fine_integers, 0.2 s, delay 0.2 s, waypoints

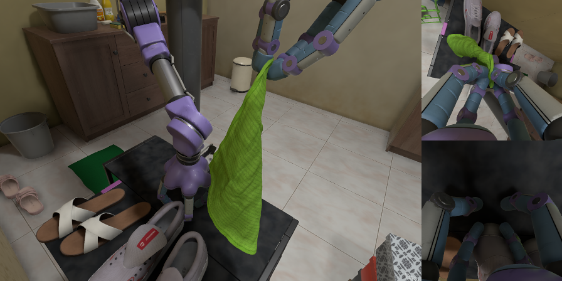R 637 -105 25, 0 -5 -100, 100 -9 0, 50, tips 0 -35 179, 34 0 179, -1 35 179, -35 0 179. L 775 -8 484, 0 -49 -87, 31 -83 46, 0, tips 0 6 180, 15 -5 179, 4 -13 181, -10 -3 181. Camera 1047 -163 572, -77 23 -60, 25 97 5
63686,-10520,2514,22974,20923,-542,5022,0,-3453,17894,3430,-14,17852,-58,3528,17878,-3503,21,17928,77485,-773,48448,26057,4101,-1011,0,0,573,18017,1474,-516,17940,381,-1334,18138,-1004,-259,18127

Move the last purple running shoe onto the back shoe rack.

66258,-13550,2573,22550,20507,-205,4964,0,-3447,17895,3465,-14,17865,-154,3500,17872,-3592,386,17921,77486,-788,48451,26127,4166,-1083,0,0,-2272,16079,-2221,-21,15222,14,2759,15012,3098,39,14837
